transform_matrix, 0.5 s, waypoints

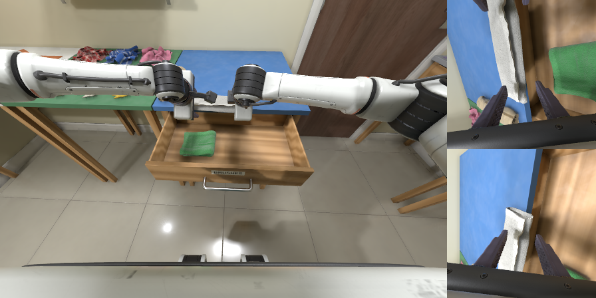R 627 -61 838, 71 -3 -71, -71 3 -71, 61. L 631 108 834, 69 -3 -72, -72 4 -69, 62. Base. Head 0 52. Camera 145 0 1185, 62 0 -78, 0 -100 0
right matrix: -0.043 -0.707 0.706 0.627 -0.999 0.030 -0.031 -0.061 0.001 -0.706 -0.708 0.838; gripper: 0.061
left matrix: -0.048 -0.721 0.691 0.631 -0.999 0.036 -0.031 0.108 -0.003 -0.691 -0.722 0.834; gripper: 0.062
base: 0.000 0.000 0.000
head: 0.001 0.901

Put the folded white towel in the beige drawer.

right matrix: -0.042 -0.708 0.705 0.652 -0.999 0.029 -0.031 -0.064 0.001 -0.706 -0.708 0.812
left matrix: -0.048 -0.706 0.707 0.660 -0.999 0.030 -0.038 0.107 0.005 -0.708 -0.707 0.814
head: 0.004 0.901
